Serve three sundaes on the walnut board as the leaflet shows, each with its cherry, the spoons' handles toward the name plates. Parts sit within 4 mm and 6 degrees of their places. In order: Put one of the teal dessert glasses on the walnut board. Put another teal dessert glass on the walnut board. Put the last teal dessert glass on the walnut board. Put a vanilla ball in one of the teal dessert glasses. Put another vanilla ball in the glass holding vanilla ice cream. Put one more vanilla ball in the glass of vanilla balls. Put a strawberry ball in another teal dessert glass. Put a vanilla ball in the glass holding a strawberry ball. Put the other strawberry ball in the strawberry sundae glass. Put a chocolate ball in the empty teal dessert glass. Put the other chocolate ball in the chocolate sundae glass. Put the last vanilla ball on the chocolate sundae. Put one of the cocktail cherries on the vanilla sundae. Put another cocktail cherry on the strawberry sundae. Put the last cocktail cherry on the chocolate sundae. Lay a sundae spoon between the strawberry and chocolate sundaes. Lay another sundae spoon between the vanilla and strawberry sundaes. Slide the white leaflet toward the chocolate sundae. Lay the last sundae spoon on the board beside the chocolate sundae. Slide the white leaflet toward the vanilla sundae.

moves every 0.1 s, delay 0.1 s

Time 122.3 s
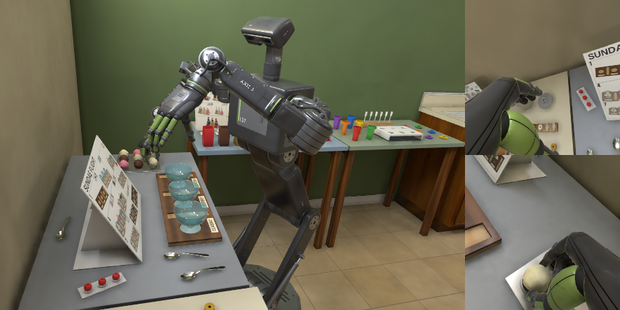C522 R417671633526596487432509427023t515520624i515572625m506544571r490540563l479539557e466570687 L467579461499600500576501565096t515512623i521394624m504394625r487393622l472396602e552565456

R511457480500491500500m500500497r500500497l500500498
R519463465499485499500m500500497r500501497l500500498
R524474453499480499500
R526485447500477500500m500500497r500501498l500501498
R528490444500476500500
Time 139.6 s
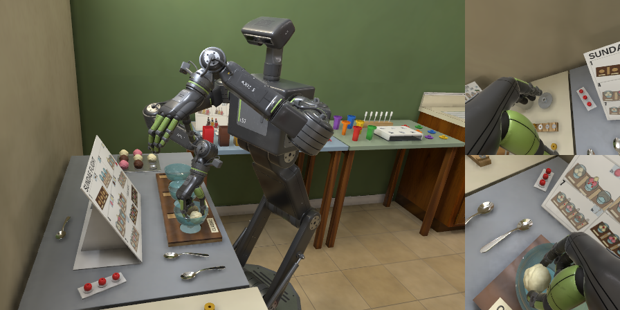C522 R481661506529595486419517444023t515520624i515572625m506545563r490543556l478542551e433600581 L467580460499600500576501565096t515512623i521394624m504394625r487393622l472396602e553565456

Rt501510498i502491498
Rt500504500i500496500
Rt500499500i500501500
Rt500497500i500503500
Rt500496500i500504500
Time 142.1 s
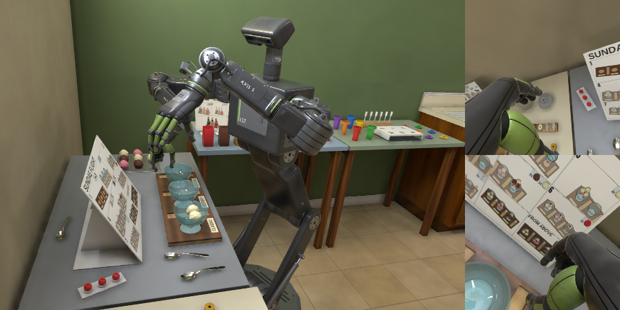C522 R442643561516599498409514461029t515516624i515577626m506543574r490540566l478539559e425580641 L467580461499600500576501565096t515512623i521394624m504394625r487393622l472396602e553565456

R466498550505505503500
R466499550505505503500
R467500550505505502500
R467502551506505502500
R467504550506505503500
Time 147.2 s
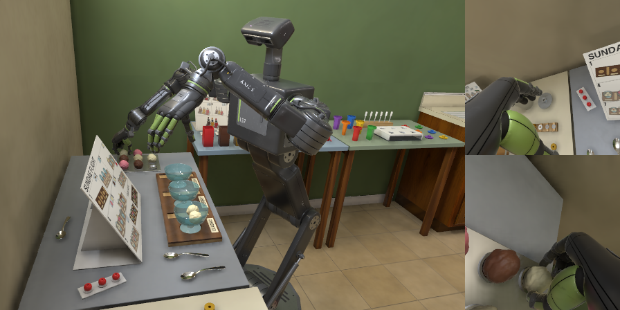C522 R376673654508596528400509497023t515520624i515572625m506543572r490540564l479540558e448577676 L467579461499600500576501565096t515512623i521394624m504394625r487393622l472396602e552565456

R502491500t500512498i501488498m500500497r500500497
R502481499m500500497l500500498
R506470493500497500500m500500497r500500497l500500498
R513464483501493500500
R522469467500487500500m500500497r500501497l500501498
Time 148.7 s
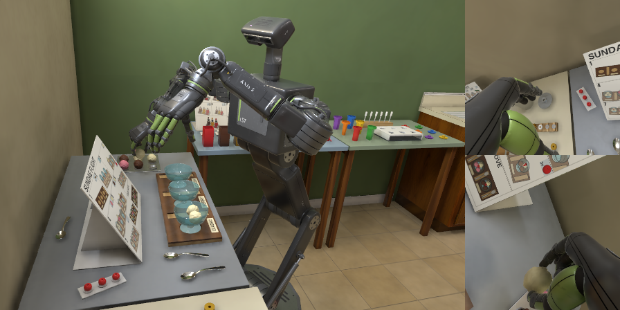C522 R412648599486596526430509429023t515520624i515571626m506544563r490542556l478542551e451576678 L467579461499600500576501565096t515512623i521394624m504394625r487393622l472396602e552565456

R536491446500479500500
R536492446500480499500
R536493446500479499500e465502456
R535495447499479500500e469503451
R535495447499479500500e471502448
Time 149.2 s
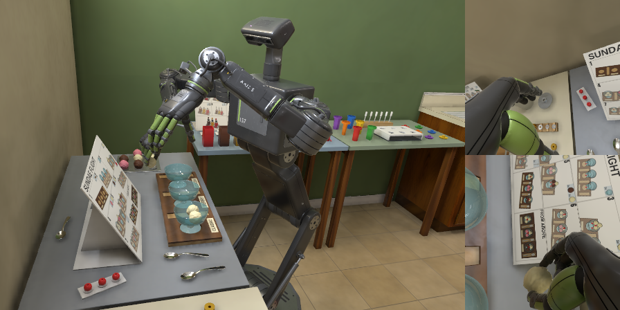C522 R431644570477595519463509408023t515520624i515571626m506544563r490542556l478542551e434579659 L467580461499600500576501565096t515512623i521394624m504394625r487393622l472396602e552565456

R536497446500479500500
R535498447500479500500
R535498446499479500500
R535500447499479500500
R535500447500479500500e495499439
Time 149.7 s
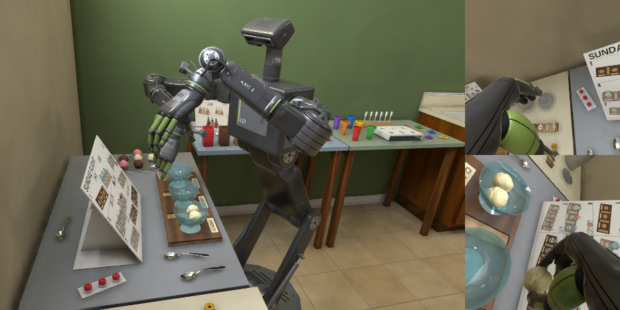C522 R450643541471595509501509400023t515520624i515571626m506544563r490542556l478542551e422581628 L467579461499600500576501565096t515512623i521394624m504394625r487393622l472396602e552566456

R535501447500479499500e501498439
R534503448499479500500e505500444
R533506451499479500500
R527511461499482500500
R519514472499485499500
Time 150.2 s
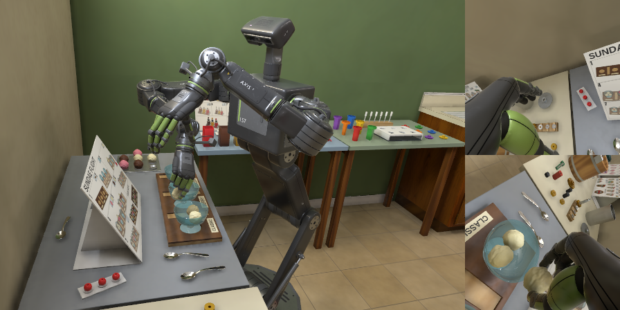C522 R468646513470595498538510408023t515520624i515571626m506544563r490542556l478542551e423581596 L467580460499600500576501565096t515512623i521394624m504394625r487393622l472396602e552565456

R509511486499491499500
R502504496
hold
hold
hold
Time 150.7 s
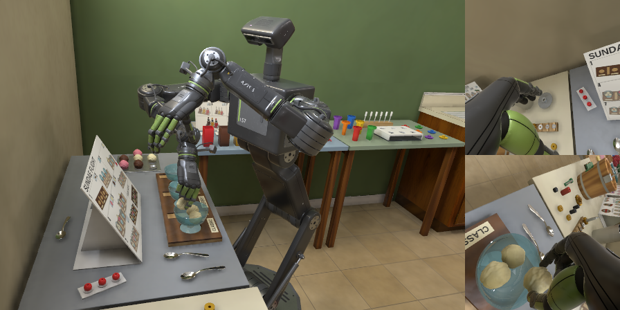C522 R472650507471596494548509413023t515520624i515571626m506544563r490542556l478542551e426584588 L467580460499600500576501565096t515512623i521394624m504394625r487393622l472396602e552565456

hold
R500499502
R500500503
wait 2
R500499501
hold
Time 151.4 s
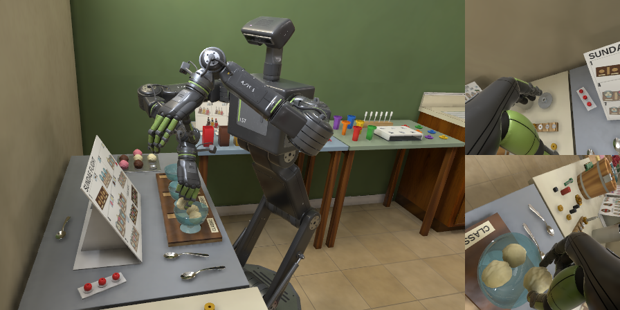C522 R472650508471596494548509413023t515520624i515571626m506544563r490542556l478542551e426584589 L467580460499600500576501565096t515512623i521394624m504394625r487393622l472396602e553565456

R500503502498502499500
R501512503495507498500
R502519504493509497500
R502522503495506498500
R501519502497503499500
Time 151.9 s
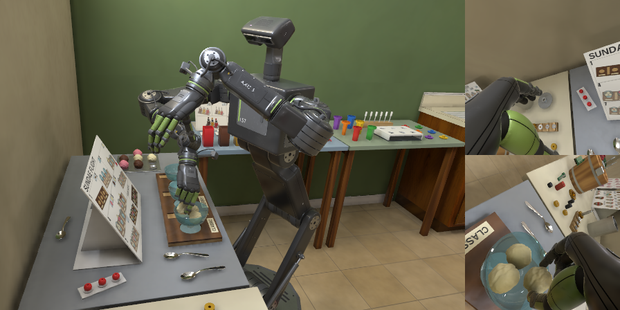C522 R472656508474596490540501408023t515520624i515571626m506544563r490542556l478542551e426591592 L467580460499600500576501565096t515512623i521394624m504394625r487393622l472396602e553565456

R501514501
R501508501
hold
hold
hold
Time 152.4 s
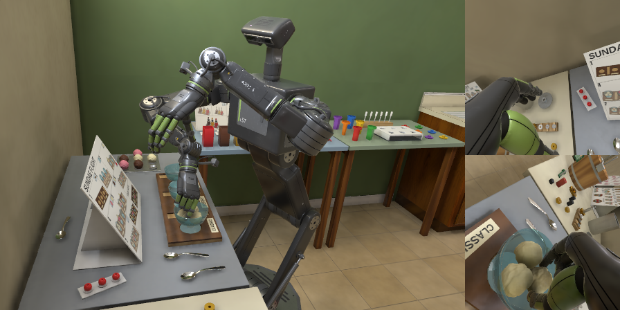C522 R472661508474596489539500408023t515520624i515571626m506544563r490542556l478542551e427597593 L467580460499600500576501565096t515512623i521394624m504394625r487393622l472396602e552565456

Rt501507499i501494499
Rt500501500i500499500
Rt500498500i500502500
Rt500496500i500504500
Rt500496500
Ri500504500m500500501
Rt501500500m500499505r500500503l500499501
Rt500501500i500501500m500500506r500499504l501497504
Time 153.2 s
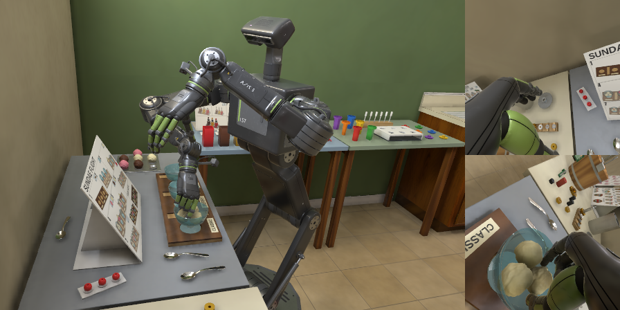C522 R472661508474596489539500408031t514515624i515577626m506544564r490542556l478542551e427597593 L467580460499600500576501565096t515512623i521394624m504394625r487393622l472396602e552565456

R501496501t500501500m500500506r500499507l501497506e499495498
R500488501m500500506l500499504e497488498
R497478504500501500500r500499505l500500503
R490469511501504499500r500500502
R482470522502508497500m500500501r500500502l501500502
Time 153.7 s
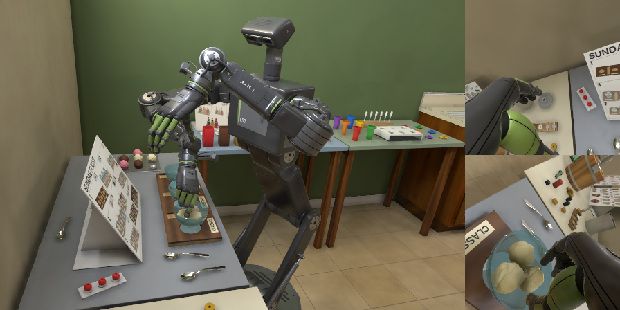C522 R471655509474596489538500407029t515516624i515577626m506544573r490540565l478540558e426593593 L467580460499600500576501565096t515512623i521394624m504394625r487393622l472396602e552565456

R472482537502513495500
R465494548502516494500
R463499552502517494500e497494561
R463499551502517493500e502490561
R463499550502517493500e507489561
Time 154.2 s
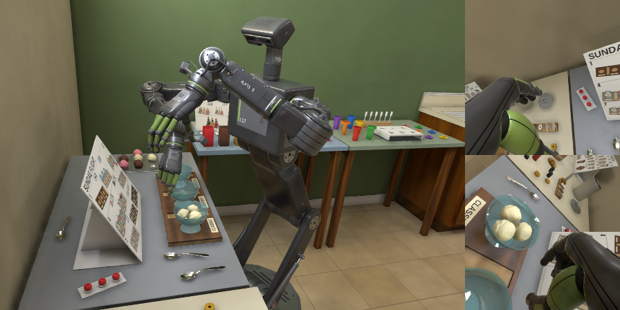C522 R455649531482598498513501401029t515516624i515577626m506544574r490541566l479540559e422587618 L467579461499600500576501565096t515512623i521394624m504394625r487393622l472396602e552565456

R464499550502518493500
R464499551501518493500
R464499551501517493500
R464499551500517493500
R463499551500518494500
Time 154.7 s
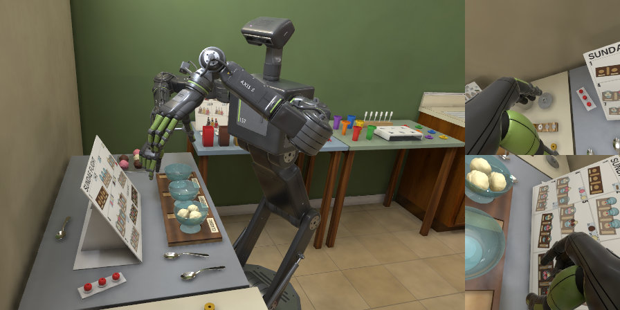C522 R435649558496600504481503402029t515516624i515577626m506544574r490541566l479540559e429582651 L467579461499600500576501565096t515512623i521394624m504394625r487393622l472396602e552565456

R463500551499518494500
R464502550499517493500
R464504551498518493500
R464505551498518494500
R464507551498518494500
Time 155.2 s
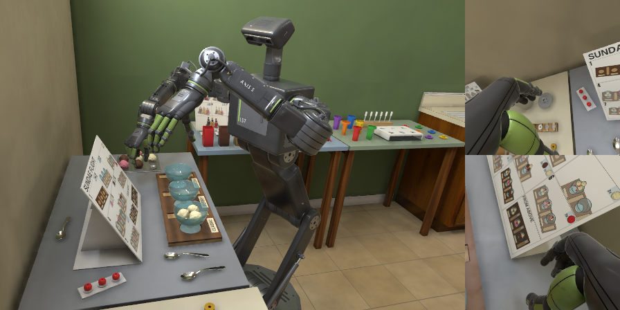C522 R415650584510599500450505414029t515516624i515577626m506544574r490541566l479540559e445577672 L467579461499600500576501565096t515512623i521394624m504394625r487393622l472396602e552565456

R464509551497518494500
R464510551496518495500
R466511550496517495500e509501507 Le498500500
R467512549496517495500
R469511544496516496500
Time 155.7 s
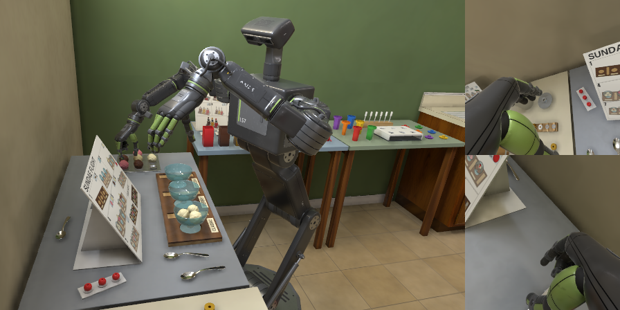C522 R395656611520597489426507434029t515516624i515577626m506544574r490541566l479540559e453575680 L467579461499600500576501565096t515512623i521394624m504394625r487393622l472396602e552566456

R476510537497513497500
R484505524498509498500
R493502511
hold
hold
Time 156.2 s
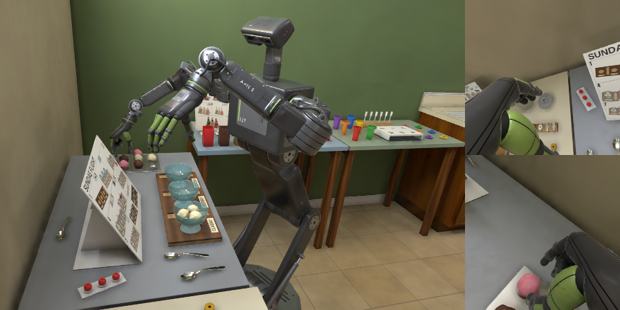C522 R384660624522596481416509447029t515516624i515577626m506544574r490541566l479540559e453576679 L467579461499600500576501565096t515512623i521394624m504394625r487393622l472396602e552566456

hold
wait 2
R502498499
R503498499
hold
hold
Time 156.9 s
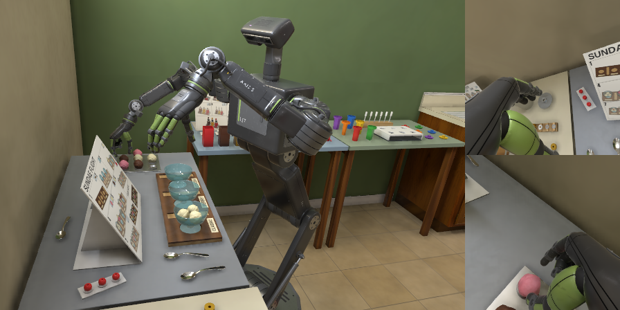C522 R385660624522596481416509447029t515516624i515577626m506544574r490541566l479540559e453576679 L467579461499600500576501565096t515512623i521394624m504394625r487393622l472396602e552566456

hold
R501508500500501500500t500496500i500504500
R502519500
R502524500t500496500
R501522500
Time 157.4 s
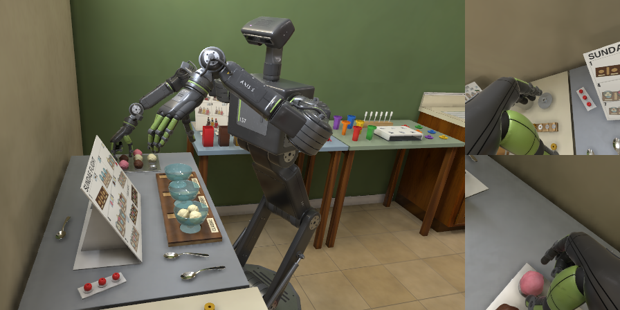C522 R385666624522596481415509448034t515513624i515581626m506544574r490541566l479540559e451576678 L467579461499600500576501565096t515512623i521394624m504394625r487393622l472396602e552566456

R501517500499500501500
R502512499
R502505500
hold
hold
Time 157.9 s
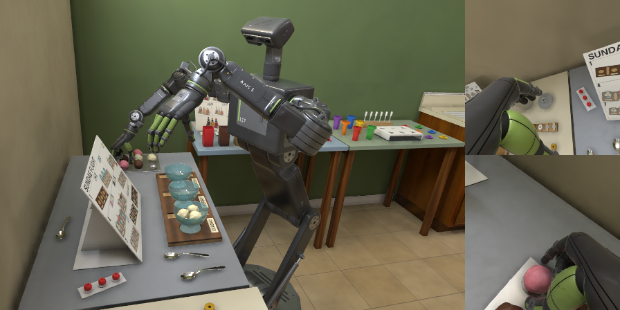C522 R385673624521596480415508447036t515512624i515581626m506544574r490541566l479540559e447578675 L467579461499600500576501565096t515512623i521394624m504394625r487393622l472396602e552566456

Rt500506500i500495500
hold
Ri500495500
Rt500504500i500494500
Rt500503500i500494500
Rt500504500i500494500
